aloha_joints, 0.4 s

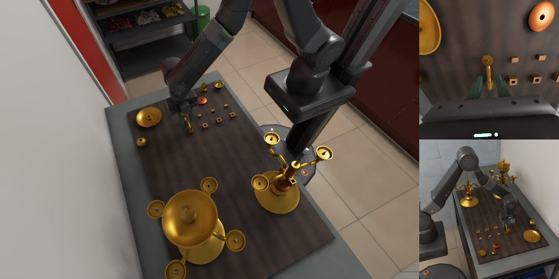R joints 1 50 81 9 49 -98, 590 -43 924, -1 12 -99, -100 -2 0, 30. Torso joints 536. Base. Camera 686 476 1581, -18 -51 -84, -92 40 -4
[0.010, 0.880, 1.412, 0.157, 0.861, -1.706, 0.28, 0.536, 0.000, 0.000, 0.000]

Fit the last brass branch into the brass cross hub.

[0.011, 0.900, 1.415, 0.160, 0.838, -1.711, 0.28, 0.536, 0.000, 0.000, 0.000]
